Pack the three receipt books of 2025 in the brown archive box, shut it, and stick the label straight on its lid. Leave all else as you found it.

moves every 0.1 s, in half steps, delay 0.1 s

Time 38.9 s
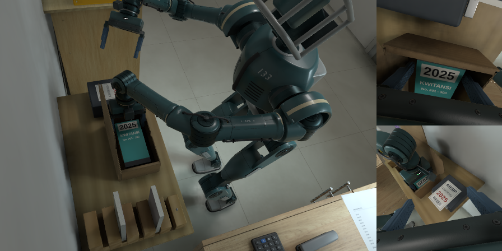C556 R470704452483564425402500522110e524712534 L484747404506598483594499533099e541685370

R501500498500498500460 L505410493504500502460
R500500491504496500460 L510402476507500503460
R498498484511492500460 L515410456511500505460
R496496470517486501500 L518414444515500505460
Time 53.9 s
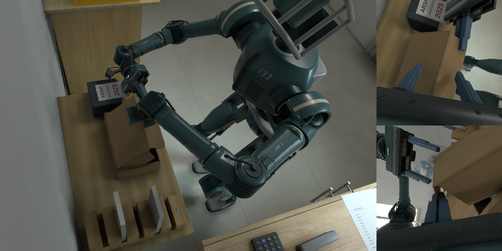C556 R497721413546509412451585483002e523729515 L495718397490590542593494536069e561671329

R495512498488500536500 L498520514499508497500
R496512498487500534500
R496510498491500526500
R500506500495500517500
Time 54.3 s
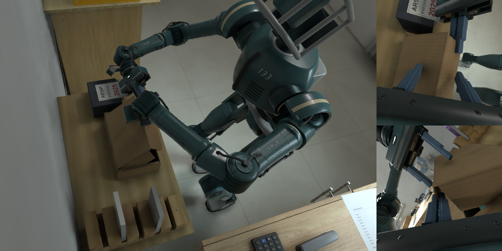C556 R496724413544512411433571477002e524730514 L494721399492590542594493532069e559672331

R507496503502500496500
R515486505507500479524
R517480505512500468500
R514480508512500468500
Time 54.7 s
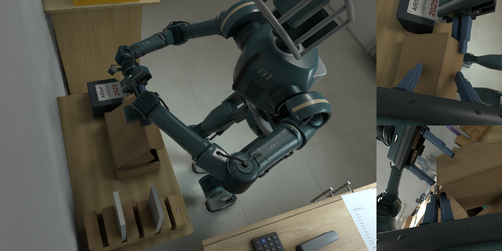C556 R499722413545511411441578480016e524729516 L494721399492590542594493533069e559672331

R502484520507500479500
R488490538503500493500 L498502499
R473490562503502499500
R457488577509502500500
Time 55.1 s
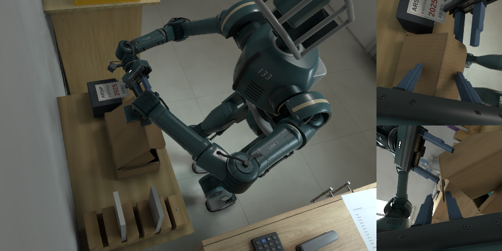C556 R497719421545510411448584483026e525727521 L494721399493590542594493533069e559672331

R441486559520508500500
R432484531528512501474
R431488509534514502500
R431496498537514501500
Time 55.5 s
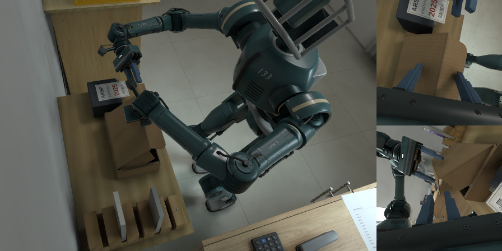C556 R484716430539526412448585502014e520718524 L494721399493590542594493533069e559672331

R432504486537516501500
R435512478537516501500
R437514475537516501500
R438516473535516500500
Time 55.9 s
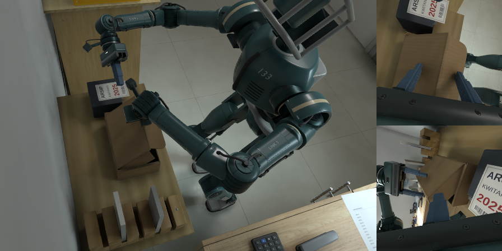C556 R471717426530548418449581530000e512708516 L494721399493590542594493533069e559672331

R444518469535516500500
R450524465537516501500
R459530458536516503500
R467538451536516503500
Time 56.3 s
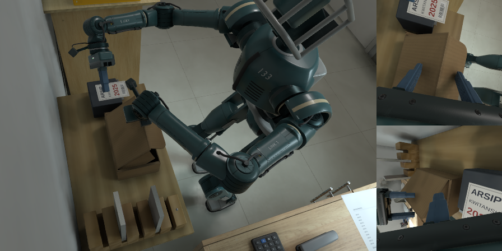C556 R460722419521568430454570554000e506700503 L494721399493590542594493533069e559672331

R477544442534516502500
R484546441534514502500
R492540453526512500500
R495528467517508501500
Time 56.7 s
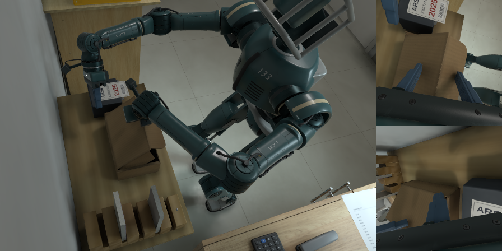C556 R457731407515583446460555573000e503696487 L494721399493590542594492533069e559672331

R496514483508504501500
hold
hold
R499500502500500500500
R500504500
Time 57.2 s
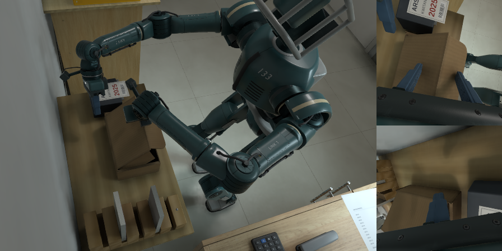C556 R456733405514585449461552576000e504695484 L494721399493590542594493533069e559672331

R502516495
R507530488
R514548482500502500500
R517556481 L498502499499500502491
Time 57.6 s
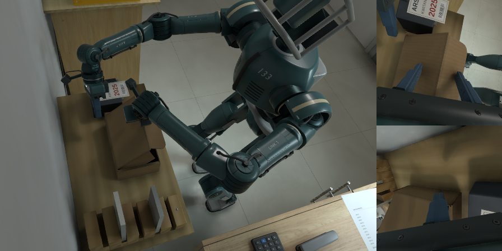C556 R458738403513585449462552576000e504698483 L494721399493590542594493533069e559672331

R520544489 L498504499498500505500
R520526498 L498508499497500512500
R512510503 L500512500494502519500
R508506501 L499516502491502525493
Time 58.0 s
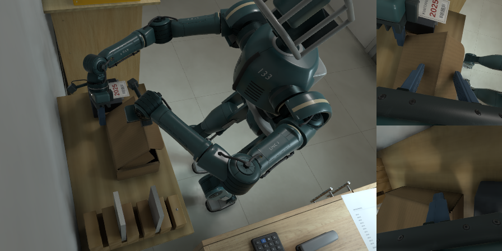C556 R461744402512585448462552576000e505702485 L495722399486590540595500532060e561672330

L496518500491500526500
L492518499491500526490
L488518497491500526492
L486520496491500526497e510492491
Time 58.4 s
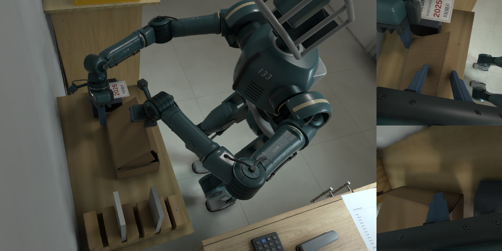C556 R461744402512585448462552576000e505702485 L494725399470589535593519531047e563672327

L485522495490500528500
L487524494490500528500
L493528497491500526500
L501530498491500525500
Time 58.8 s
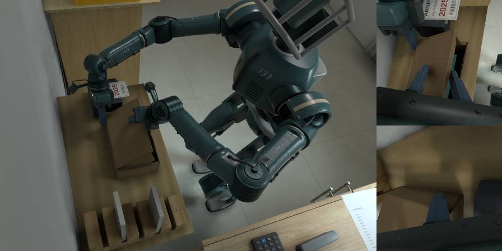C556 R461744402512585448462552576000e505702485 L492729398454584529588538529044e565671325

L507530503495500517500
L514526504498500505520
L517522505503500488500
L515514505507500475500
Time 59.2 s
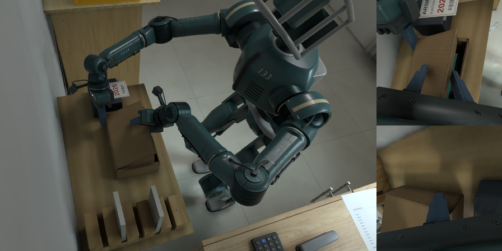C556 R461744402513585448462552576000e505702485 L495733399450582528586543529058e566673324

L515508505510500467500
L517506505513500466500
L516506507510500472500
L513506506506500481500
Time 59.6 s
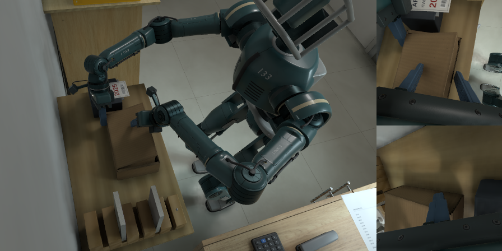C556 R461745402513585449462552576000e505702485 L497734399467588534592522531065e564674325

L509514504
L505524502e497504503
L504530502
R497498501 L501530503501500498500
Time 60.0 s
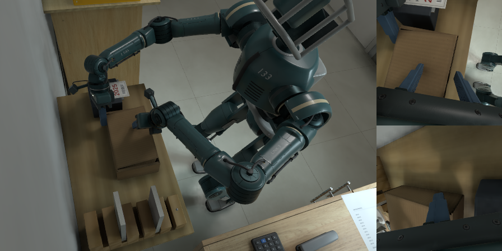C556 R462745402513585449462552576000e505702485 L498738400471589535593518532064e564675326

R490486502 L500528500
R483468510500500500530 L500524500
R484442532498502499500
R493430556495506498500 L500508500
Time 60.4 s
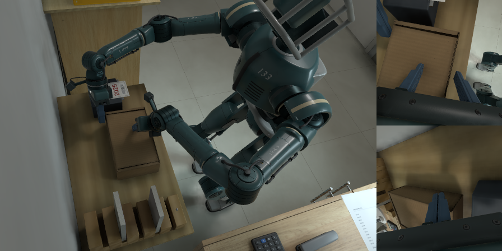C556 R459738405513585448462553576009e504699487 L498741400470589535593518532064e564677326

R515436574485516494500 L500494500
R544454580478522490500 L498478499501500498460
R560466583474526491500 L492456488505494498460
R565466581472526490500 L489444475511486500460
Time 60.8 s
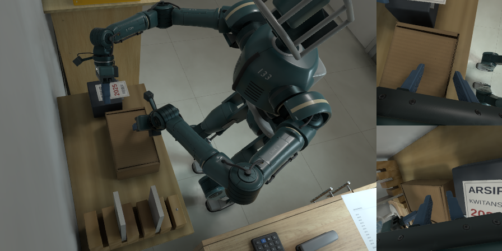C556 R466727421508576436475564573030e508701512 L498737399471589536593517533052e564675325

R562470577472528490500 L484452462516478503460
R555474574473526488500 L480468456521474503460
R544486565473526486500 L477478453523474501466
R533496554472526484500 L475480452523474503500
